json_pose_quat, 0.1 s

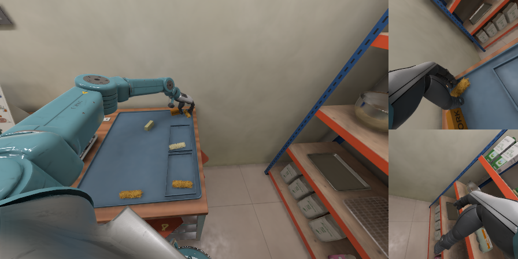R 482 -299 271, 0 0 -100, 100 0 0, 96, tips 15 -12 123, 21 106 124, 4 106 125. L 671 413 31, 11 16 -98, -84 55 0, 35, tips 15 -22 125, 22 -72 126, 4 -72 125. Base. Head 32 44. Camera 161 43 489, 61 38 -69, 52 -85 0
{"right": {"position": [0.482, -0.299, 0.271], "rotation": [0.000, 0.707, 0.707, 0.000], "gripper": 0.096, "thumb": [0.015, -0.012, 0.123], "index": [0.021, 0.106, 0.124], "middle": [0.004, 0.106, 0.125]}, "left": {"position": [0.671, 0.413, 0.031], "rotation": [0.085, -0.473, 0.876, 0.046], "gripper": 0.035, "thumb": [0.015, -0.022, 0.125], "index": [0.022, -0.072, 0.126], "middle": [0.004, -0.072, 0.125]}, "base": [0.000, 0.000, 0.000], "head": [0.550, 0.768]}

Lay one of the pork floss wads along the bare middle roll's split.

{"left": {"position": [0.670, 0.414, 0.025], "rotation": [0.085, -0.469, 0.878, 0.046]}, "head": [0.547, 0.769]}
